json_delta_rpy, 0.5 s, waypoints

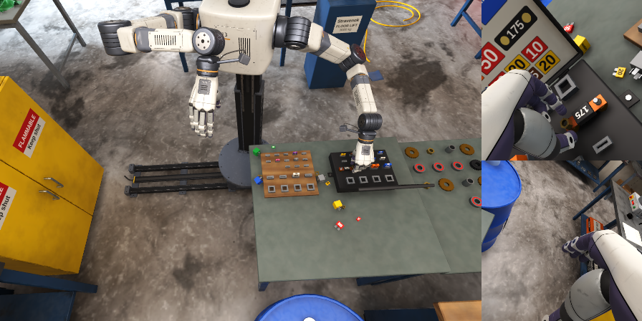R 520 19 1379, 0 0 -100, 100 0 0, 96, tips 15 -12 123, 21 106 124, 4 106 125, -13 107 122, -28 104 102. L 343 574 954, -1 -1 -100, -99 -14 1, 12, tips 15 -28 125, 15 -67 125, 6 -44 69, -10 -39 62, -22 -39 57. Base. Camera 1008 240 2019, -48 -14 -86, -22 98 -4

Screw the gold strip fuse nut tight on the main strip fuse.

{"right": {"position": {"x": 0.5, "y": -0.1, "z": 0.2}}, "left": {"position": {"x": 1.0, "y": 1.8, "z": 2.5}, "rotation": {"roll": 0.4, "pitch": 0.2, "yaw": 52.5}, "grip": 0.11, "thumb": {"thumb_x": 0.2, "thumb_y": -0.5, "thumb_z": -0.1}, "index": {"index_x": 0.3, "index_y": 1.9, "index_z": -0.1}, "middle": {"middle_x": 0.0, "middle_y": 0.1, "middle_z": 3.2}, "ring": {"ring_x": 0.0, "ring_y": -1.1, "ring_z": 2.9}, "little": {"little_x": 0.1, "little_y": 0.3, "little_z": 2.7}}}
